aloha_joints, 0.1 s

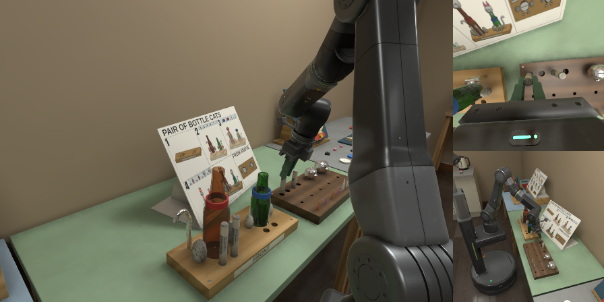R joints 49 35 88 14 45 -47, 381 -411 112, 27 -5 -96, -20 -98 0, 16. Torso joints 377. Base. Camera 124 390 483, 48 -80 -35, -85 -53 5
[0.858, 0.608, 1.538, 0.245, 0.788, -0.816, 0.14, 0.377, 0.000, 0.000, 0.000]

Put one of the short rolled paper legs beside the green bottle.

[0.838, 0.538, 1.606, 0.240, 0.787, -0.793, 0.09, 0.377, 0.000, 0.000, 0.000]
